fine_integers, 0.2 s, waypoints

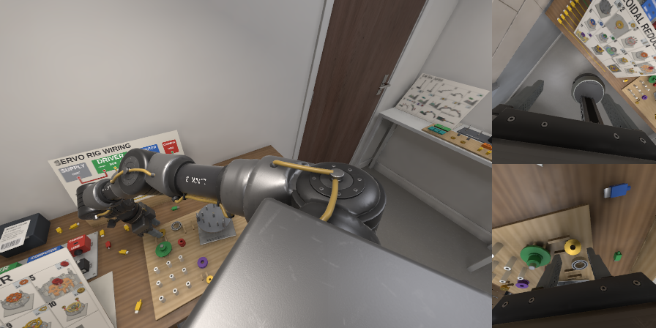R 591 -247 55, -17 -26 -95, 85 -52 -1, 49. L 521 360 445, 0 0 -100, 0 -100 0, 110. Base. Head -60 42. Camera 92 -72 754, 37 -64 -67, -87 -50 0
59057,-24675,5529,25902,14492,-4232,4874,52140,35977,44471,31408,3,-14,11000,0,0,0,-10466,7319

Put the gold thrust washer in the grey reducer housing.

59051,-24586,4210,25988,14604,-4521,4874,52139,35948,44486,31409,7,-6,11000,-3,0,-2,-10462,7319
